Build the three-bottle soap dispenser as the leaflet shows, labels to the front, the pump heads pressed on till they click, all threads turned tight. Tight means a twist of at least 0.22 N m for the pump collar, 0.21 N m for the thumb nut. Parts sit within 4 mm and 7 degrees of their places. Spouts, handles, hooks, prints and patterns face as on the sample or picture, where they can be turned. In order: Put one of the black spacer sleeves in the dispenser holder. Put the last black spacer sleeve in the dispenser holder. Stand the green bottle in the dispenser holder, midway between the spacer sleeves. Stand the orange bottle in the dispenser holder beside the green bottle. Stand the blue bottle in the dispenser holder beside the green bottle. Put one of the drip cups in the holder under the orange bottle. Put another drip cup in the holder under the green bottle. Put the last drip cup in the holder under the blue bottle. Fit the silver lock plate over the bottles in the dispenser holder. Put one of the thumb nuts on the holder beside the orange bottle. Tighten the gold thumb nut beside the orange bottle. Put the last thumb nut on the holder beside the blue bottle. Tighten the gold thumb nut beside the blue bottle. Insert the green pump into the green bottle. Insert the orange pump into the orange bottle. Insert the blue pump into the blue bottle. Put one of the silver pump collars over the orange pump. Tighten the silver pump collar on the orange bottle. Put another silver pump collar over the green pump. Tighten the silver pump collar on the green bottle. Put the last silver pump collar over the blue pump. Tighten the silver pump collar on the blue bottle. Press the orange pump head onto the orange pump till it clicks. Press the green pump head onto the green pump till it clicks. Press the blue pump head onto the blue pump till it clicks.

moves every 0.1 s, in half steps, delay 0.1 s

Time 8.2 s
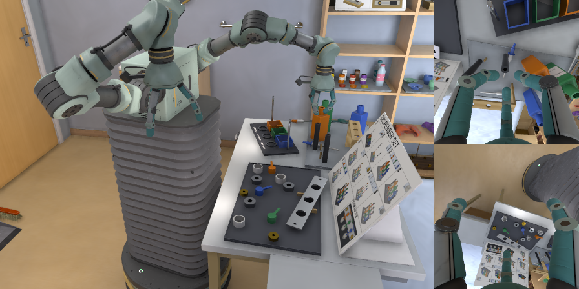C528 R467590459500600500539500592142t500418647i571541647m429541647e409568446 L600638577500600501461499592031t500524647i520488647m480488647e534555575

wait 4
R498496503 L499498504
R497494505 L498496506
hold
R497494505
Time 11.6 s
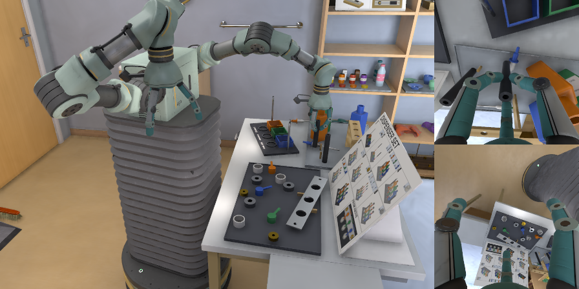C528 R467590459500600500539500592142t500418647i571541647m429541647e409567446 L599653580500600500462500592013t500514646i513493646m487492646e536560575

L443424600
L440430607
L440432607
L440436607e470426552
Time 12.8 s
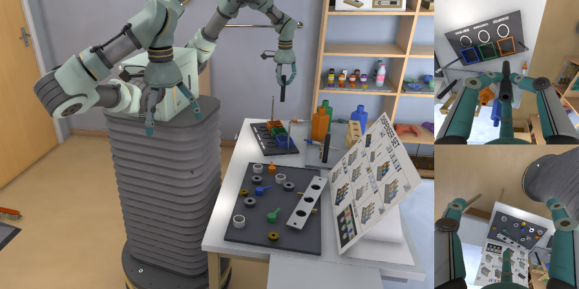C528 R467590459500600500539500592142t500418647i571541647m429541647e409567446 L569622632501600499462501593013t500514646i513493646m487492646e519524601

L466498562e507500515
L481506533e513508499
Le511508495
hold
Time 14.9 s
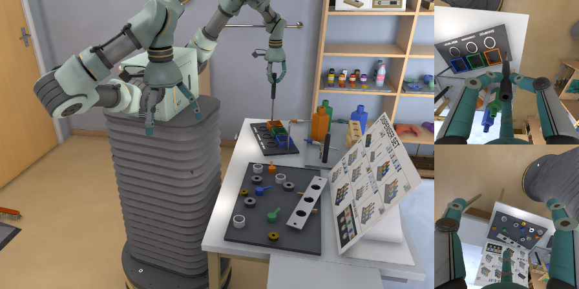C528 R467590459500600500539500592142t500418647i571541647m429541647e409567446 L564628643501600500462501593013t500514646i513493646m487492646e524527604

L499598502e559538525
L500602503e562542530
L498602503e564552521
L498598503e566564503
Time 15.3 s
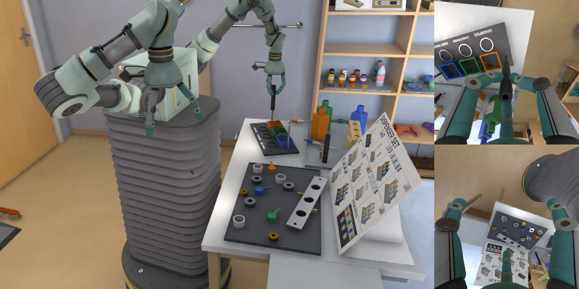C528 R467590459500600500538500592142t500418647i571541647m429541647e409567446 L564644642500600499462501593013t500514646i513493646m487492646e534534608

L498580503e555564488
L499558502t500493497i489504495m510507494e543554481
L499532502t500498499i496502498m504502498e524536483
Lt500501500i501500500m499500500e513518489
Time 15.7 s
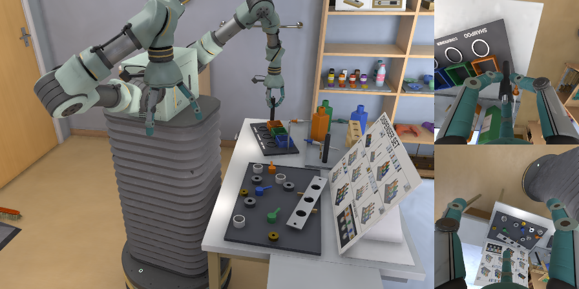C528 R467590459500600500539500592142t500418647i571541647m429541647e409567446 L564657642500600500462500593014t500514646i513492646m486493646e542543607

Lt500502500i502499500m499499500
Lt500503500i503498500m497498500
Lt500504500i504498500m497498500
Lt500507500i506497500m494496500
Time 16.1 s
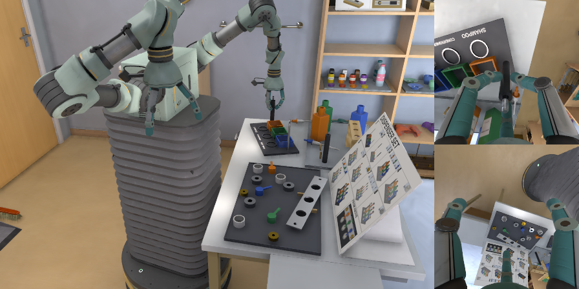C528 R467590459500600500539500592142t500418647i571541647m429541647e409567446 L564658643501600500462501593019t500517646i516491646m484491647e543543606

Lt500506500i504497500m496497500
hold
Lt500502500i501499500
hold
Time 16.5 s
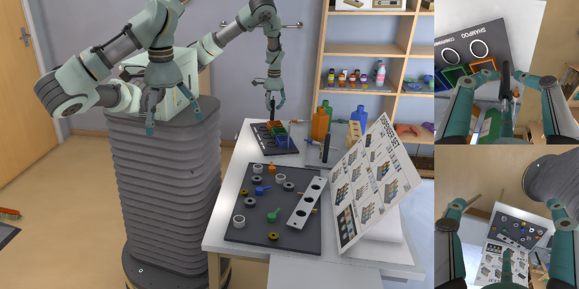C528 R467590459500600500539500592142t500418647i571541647m429541647e409567446 L564658642501600500462501593031t500524647i520488647m480488647e543543606

hold
L499484502e494504481
L499466502e487500466
L499434502e468482459
L500406500e454464462
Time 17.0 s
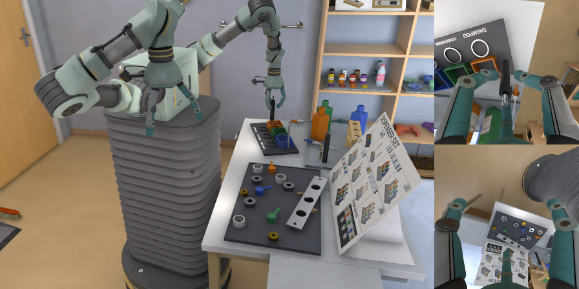C528 R467590459500600500539500592142t500418647i571541647m429541647e409567446 L564654642501600500462501593031t500524647i521488647m480488647e540542602

L506386492e441456462
L513380482
L522386466
L531392453
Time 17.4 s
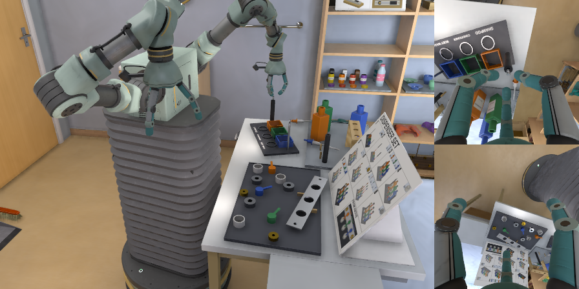C528 R467590459500600500539500592142t500418647i571541647m429541647e409567446 L566635640501600500462501593031t500524647i521488647m480488647e530535595

L537398445
L538406444
L530424455e470490481
L521446468e481492492
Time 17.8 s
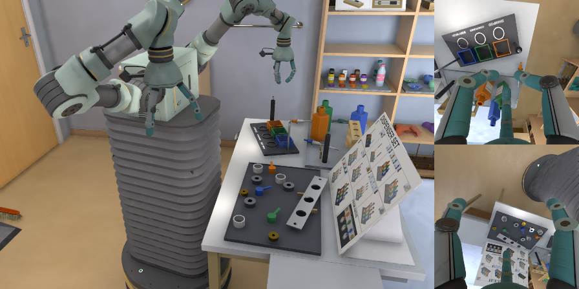C528 R467590459500600500539500592142t500418647i571541647m429541647e409567446 L572619630501600500462500592031t500524647i521488647m480488647e522533588

L512468484e491494499
Le498500499
hold
hold
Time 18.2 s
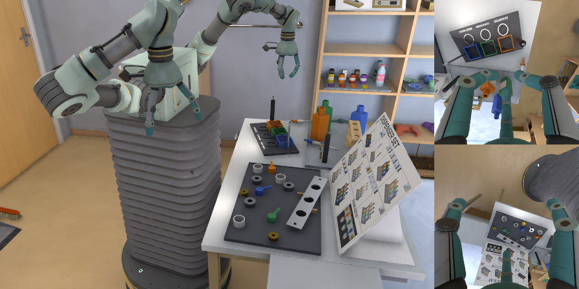C528 R467590459500600500538500592142t500418647i571541647m429541647e409567446 L574615628501600500462500592031t500524647i521488647m479488647e521532588

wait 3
L494500505500500503500
L487502508503500507500
L478502514507498515500
L469502519509494521500
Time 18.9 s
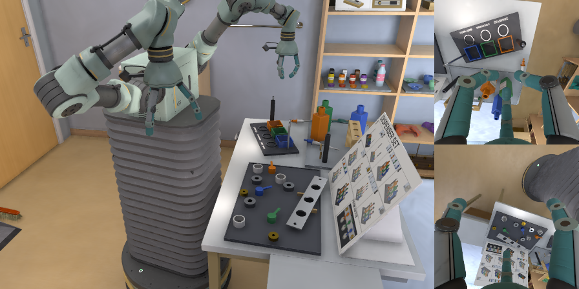C528 R467590459500600500539500592142t500418647i571541647m429541647e409567446 L573615628498600500462499592031t500524647i521488647m480488647e521532588

L460500525515492528500
L451496531520488534500e520520490
L443490535525486540500e521524488
L438484542530482544500e523526489
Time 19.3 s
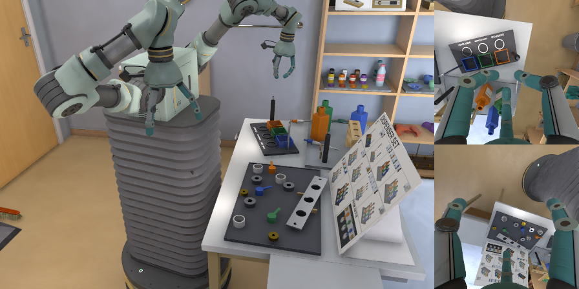C528 R467590459500600500539500592142t500418647i571541647m429541647e409567446 L565615632482598509459484590031t500524647i521488647m479488647e524535587

L436474545536478546500e527532487
L435464549545474547500e528534485
L438452549552472547500e529538484
L442442547558470546500e529540484
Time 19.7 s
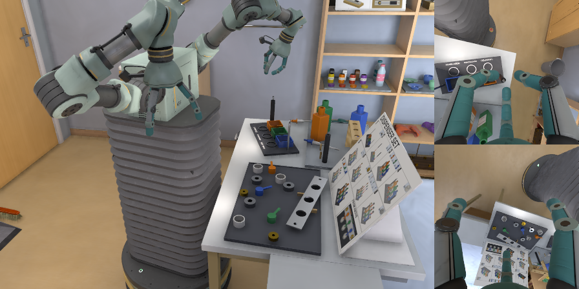C528 R467590459500600500539500592142t500418647i571541647m429541647e409567446 L554611640455586525456455577032t500524647i521488647m479488647e528540584

L450432543563468543500e529542484
L457422536569468537500e528542485
L466418530574470534500e528542485
L475418521577472530500e525544486
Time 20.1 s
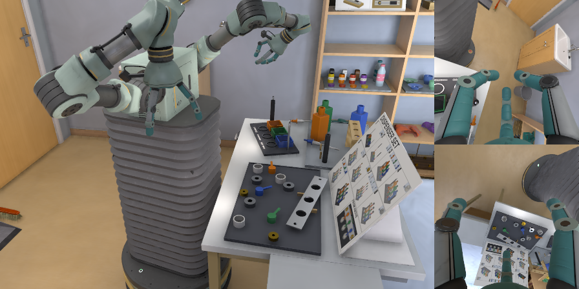C528 R467590459500600500539500592142t500418647i571541647m429541647e409567446 L545599647431559541459421546032t500524647i521488647m479488647e532546582

L485418514579474524500e524542487
L493422507578478519500e523542489
L497428500574482514500e521540488
L502438497568486512500e518536488
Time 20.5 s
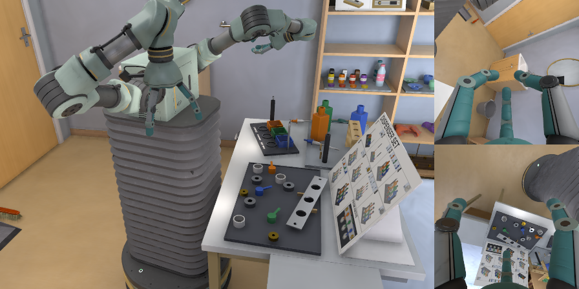C528 R467590459500600500539500592142t500418647i571541647m429541647e409567446 L542584649418528549468405500032t500524647i521488647m479488647e535553580

L506446492563490508500e515534489
L507454490555494505500e513528492
L506464492546496504500e510526493
L505472493535498503500e509522494
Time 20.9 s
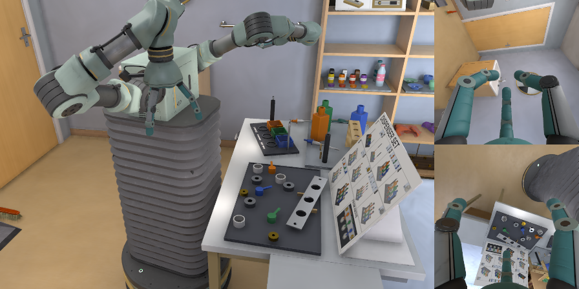C528 R467590459500600500538500592142t500418647i571541647m429541647e409567446 L543575647414506551473410465032t500524647i521488647m479488647e537557578

L502482497523498502500e510518497
L501490498514498500500e506512499
L499496502e506510499
hold
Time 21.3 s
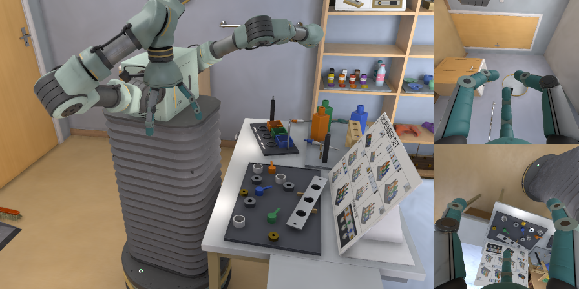C528 R467590459500600500539500592142t500418647i571541647m429541647e409567446 L544571645413498550474416452032t500524647i521488647m479488647e538559578

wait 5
L497500505
hold
hold
hold
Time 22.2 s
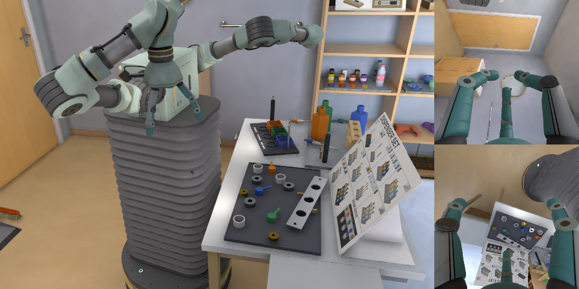C528 R467590459500600500539500592142t500418647i571541647m429541647e409567446 L544572646413498550474416452032t500524647i521488647m479488647e538559578

L473466500505486506500
L447434494513470512500
L426410486520456517500
L424406480520452520500e520552490
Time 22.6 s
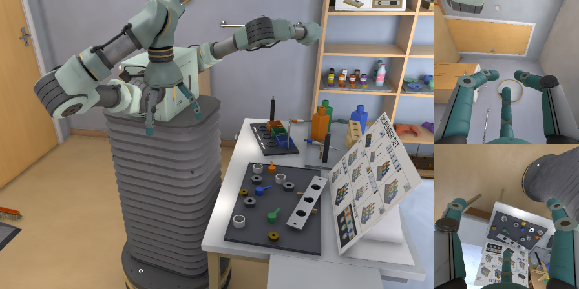C528 R467590459500600500539500592142t500418647i571541647m429541647e409567446 L537563644408490538486418444032t500524647i521488647m479488647e538561577

L427412468519450518500e530578489
L437422455517450517500e539600494
L446436434515448513500e542620496
L458446418513448509500e544628507
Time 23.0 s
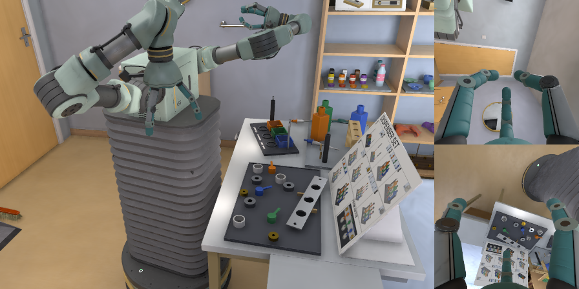C528 R467590459500600500539500592142t500418647i571541647m429541647e409567446 L526549636403479508511424436032t500524647i521488647m479488647e543574576

L467460402511446505500e545638520
L475472391510446503500e543640533
L482486384510448497500e541636549
L490500380510450490500e539626562
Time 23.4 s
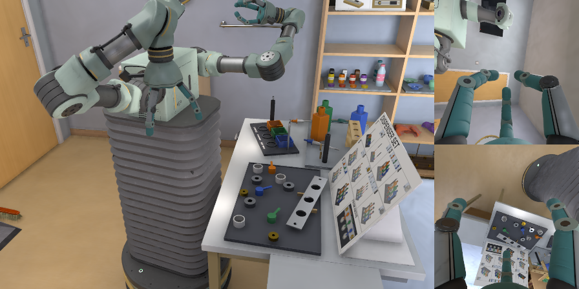C528 R467590459500600500538500592142t500418647i571541647m429541647e409567446 L522544617405477477532429438032t500524647i521488647m479488647e551596580

L497516380511456481500e534604569
L505534383513460475500e529586570
L514546387515464469500e527568576
L524558394517468463500e527556583
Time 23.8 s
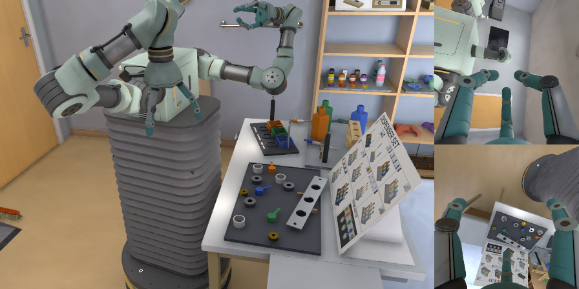C528 R467590459500600500539500592142t500418647i571541647m429541647e409567446 L523549596412492454537428441032t500524647i521488647m479488647e556612591

L536566405519474460500e532544607
L548574416521478456500e533532622
L560580430524484456500e534510635
L572584441524488456500e530488640
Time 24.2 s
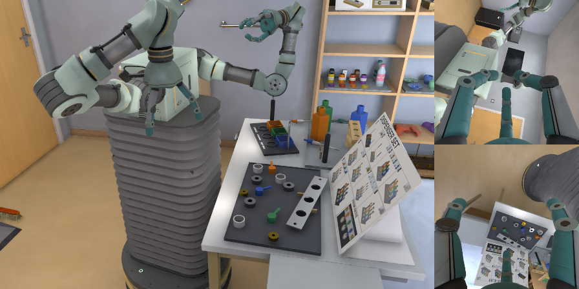C528 R467590459500600500538500592142t500418647i571541647m429541647e409567446 L530562579420519443528428437032t500524647i521488647m479488647e561618609

L581586452527494455500e526460642
L588590460529496457500e519444624
L593592463529498457500e514422608
L595594467529500457500e508412582
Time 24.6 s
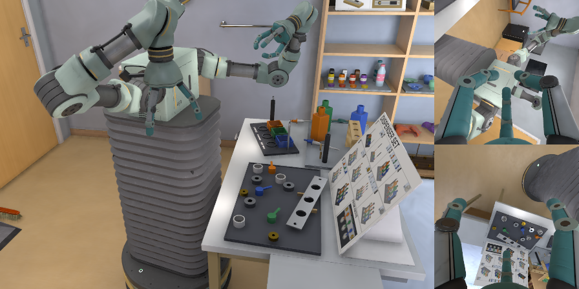C528 R467590459500600500539500592142t500418647i571541647m429541647e408567446 L545578571429547447512434426032t500524647i521488647m479488647e564610630

L595594467529500457500
L595594467531500456500
L594596464531500456500
L596596466531500456500
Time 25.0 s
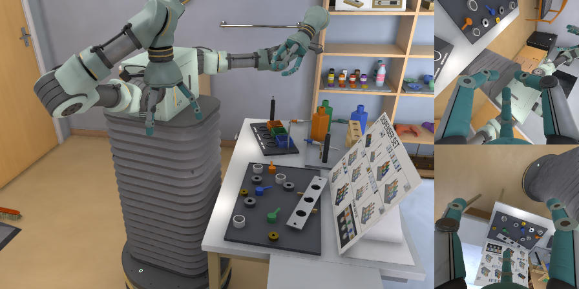C528 R467590459500600500539500592142t500418647i571541647m429541647e408567446 L562595565443571458497448415032t500524647i521488647m479488647e564596636

L593596466530500455500
L593596466530500455500
L592596465530500455500
L593596463530502455500
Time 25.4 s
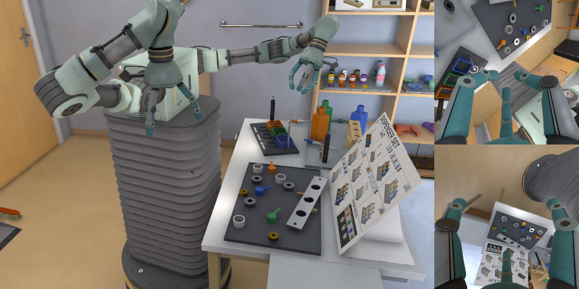C528 R467590459500600500539500592142t500418647i571541647m429541647e408567446 L578612560463589473485466407032t500524647i521488647m479488647e564589629

L593596463531502456500e493498414
L593596463531500456500
L592596465531500456500
L586592466528500458500
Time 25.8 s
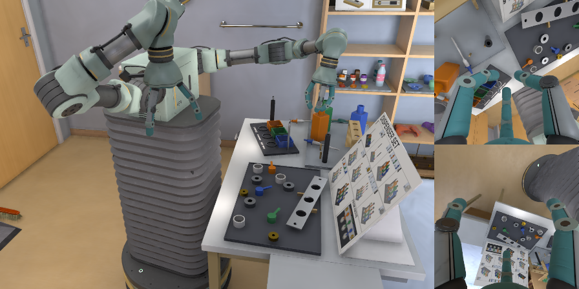C528 R467590459500600500539500592142t500418647i571541647m429541647e408567446 L595629554486599491479488403032t500524647i521488647m479488647e563589615

L559564476519502470500
L531534488
hold
hold
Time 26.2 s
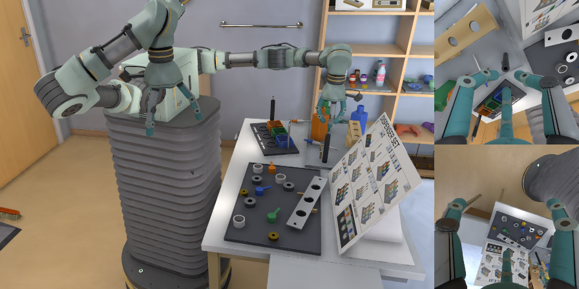C528 R467590459500600500539500592142t500418647i571541647m429541647e408567446 L604637551499600500477500403032t500524647i521488647m479488647e562591607

hold
hold
hold
hold
L496498499
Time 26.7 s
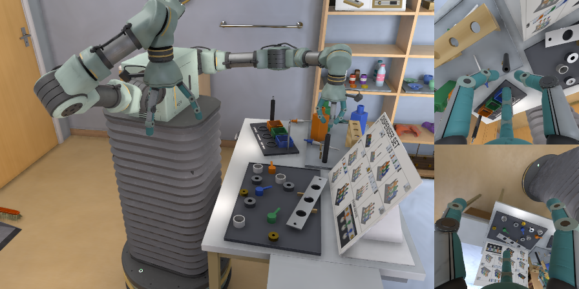C528 R467590459500600500539500592142t500418647i571541647m429541647e408567446 L604638551500600500477500403032t500524647i521488647m479488647e562591607

hold
hold
hold
L498514503
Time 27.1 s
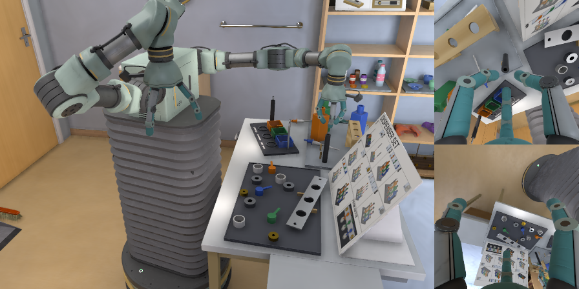C528 R467590459500600500539500592142t500418647i571541647m429541647e408567446 L603638550499600500477500403032t500524647i521488647m479488647e562591606

L498534506
L500558507501500498500
L499570509
L498574506
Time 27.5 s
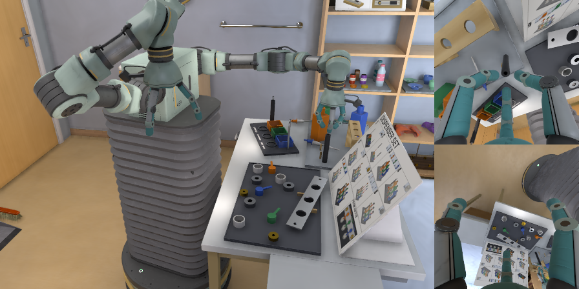C528 R467590459500600500539500592142t500418647i571541647m429541647e408567446 L603646551500600500477500403032t500524647i521488647m479488647e562596607

L498570506t500496500i497502500m504502500
L498560503t500495500i496502500m504503500
L498548503t500495500i496502500m504503500
L499530502t500495500i496503500m504503500
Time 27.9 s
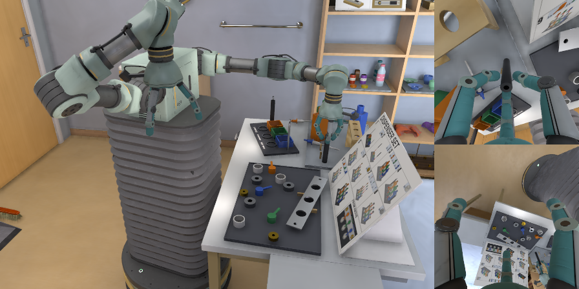C528 R467590459500600500539500592142t500418647i571541647m429541647e408567446 L604657551500600500477500403024t500519647i518490647m483490647e562603608

Lt500495500i496503500m505503500
Lt500495500i496503500
L498498503t500495500i495502500m505503500
Lt500498499i496502498m504502498
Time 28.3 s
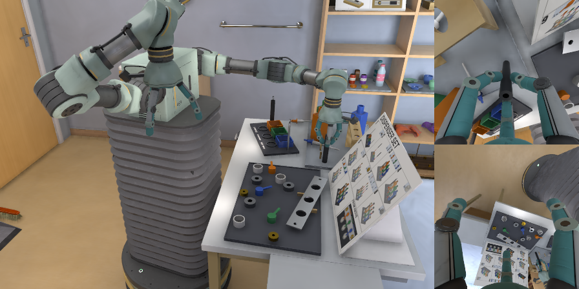C528 R467590459500600500539500592142t500418647i571541647m429541647e408567446 L604659551500600500477500403016t500515647i515492647m486492648e562605608

Lt500494497i491505495m509505495
Lt500490494i487508491m514508491
Li486507492m514508491
Li487506493m514508492
